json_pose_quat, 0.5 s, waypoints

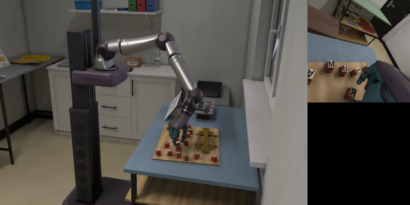R 544 -299 56, 0 0 -100, -60 -80 0, 20, tips 15 22 125, 15 71 126, 7 44 74, -10 40 66, -22 39 60. Base. Camera 750 -1660 750, -22 91 -34, 97 24 1
{"arm": {"position": [0.544, -0.299, 0.056], "rotation": [0.002, 0.948, -0.318, 0.000], "gripper": 0.020, "thumb": [0.015, 0.022, 0.125], "index": [0.015, 0.071, 0.126], "middle": [0.007, 0.044, 0.074], "ring": [-0.010, 0.040, 0.066], "little": [-0.022, 0.039, 0.060]}, "base": [0.000, 0.000, 0.000]}

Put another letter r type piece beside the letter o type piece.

{"arm": {"position": [0.543, -0.299, 0.036], "rotation": [0.001, 0.949, -0.315, -0.001], "gripper": 0.003, "thumb": [0.015, 0.031, 0.123], "index": [0.016, 0.063, 0.124], "middle": [0.007, 0.044, 0.073], "little": [-0.021, 0.039, 0.059]}}
